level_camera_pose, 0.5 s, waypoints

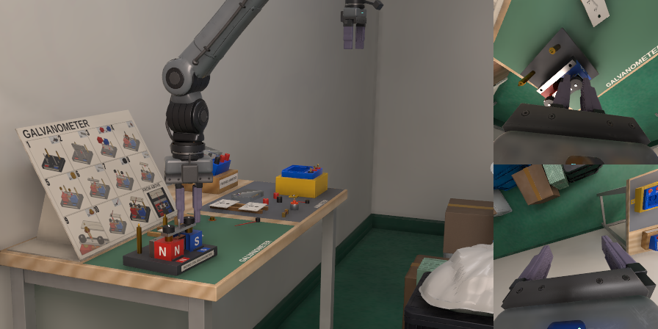R 363 25 2382, 0 100 0, -50 0 -87, 94. L -117 363 1388, 0 100 0, 99 0 17, 23. Base. Camera 452, 0 18 98, 100 -1 0
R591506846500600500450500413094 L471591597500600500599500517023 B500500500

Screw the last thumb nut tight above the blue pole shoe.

L471591597500600500599500517038
